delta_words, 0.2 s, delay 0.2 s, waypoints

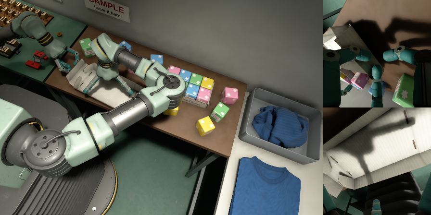R -154 827 516, -5 100 3, 5 3 -100, 142, tips 0 -103 129, 94 53 131, -96 53 130. L -342 865 612, 48 84 -25, -75 54 38, 24, tips 0 20 132, 17 -10 132, -17 -10 133. Base. Camera 907, 8 90 44, 100 -9 0

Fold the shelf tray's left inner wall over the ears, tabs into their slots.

R down 24 tipaway 1 tipleft 1t500494496i501501499m499501499 L right 0 close 1i500500500m500500500 B500500499
